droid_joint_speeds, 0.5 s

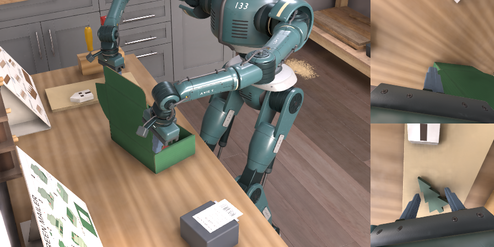R joints 100 78 -124 112 -97 67 -149, 368 -389 837, 0 0 -100, 5 -100 0, 61. L joints 90 23 -91 42 106 -85 15, 631 202 957, -1 -27 -96, -5 -96 27, 0. Torso joints 386. Base. Camera 1399 1190 1877, -55 -62 -56, -73 68 -2

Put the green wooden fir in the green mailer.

[-0.03, -0.02, -0.01, -0.02, -0.01, -0.04, 0.00, 0.77, 0.00, 0.00, 0.00, 0.00, 0.00, 0.00, 0.00, 1.00, 0.000, 0.000, 0.000, 0.000]
